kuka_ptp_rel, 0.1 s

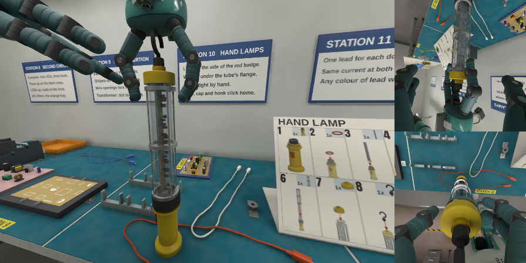R joints 128 30 -94 78 124 -82 168, 438 58 303, 0 1 -100, -14 -99 -1, 67, tips 0 -43 146, 12 41 146, -12 41 147. L joints 102 96 -87 126 -34 30 42, 414 129 333, 27 -82 -50, 95 32 -1, 126, tips 0 76 145, 12 -74 147, -12 -74 147. Torso joints 478. Base. Camera 199 -1 286, 98 -1 -20, -1 -100 0

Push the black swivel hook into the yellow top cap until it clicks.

R: PTP_REL {A1 0.37, A2 0.14, A3 0.32, A4 -0.29, A5 0.27, A6 -0.63, A7 -0.12}
R: GRIP(67.5)
L: PTP_REL {A1 0.04, A2 0.06, A3 0.00, A4 0.09, A5 -0.05, A6 -0.03, A7 0.07}
